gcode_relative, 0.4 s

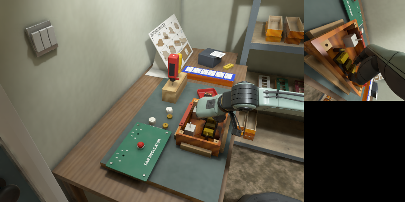R 271 369 68, 43 -40 -81, 51 85 -14, 17, tips 20 31 148, 20 80 150, 8 54 76, -14 51 67. Base. Camera -341 648 649, 80 -5 -60, -10 -99 -6

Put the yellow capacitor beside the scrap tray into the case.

G91 G1 X0.4 Y0.1 Z-2.5 A0.0 B0.0 C0.0 S2.3
